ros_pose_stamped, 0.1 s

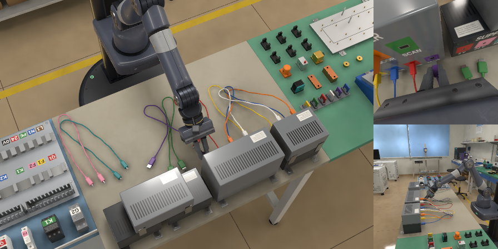R 712 -7 50, 65 -1 -76, -2 -100 1, 15. Base. Camera 1267 -398 1503, -42 24 -88, 46 89 2
pose: {position: {x: 0.7117, y: -0.0075, z: 0.0504}, orientation: {x: 0.939, y: -0.006, z: 0.344, w: 0.005}}
gripper: {position: 0.0146}
base: {forward: 0.0000, left: 0.0000, turn_left: 0.000}

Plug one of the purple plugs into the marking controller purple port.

pose: {position: {x: 0.7149, y: -0.0044, z: 0.0505}, orientation: {x: 0.939, y: -0.006, z: 0.344, w: 0.005}}
gripper: {position: 0.0000}
base: {forward: 0.0001, left: 0.0000, turn_left: 0.000}
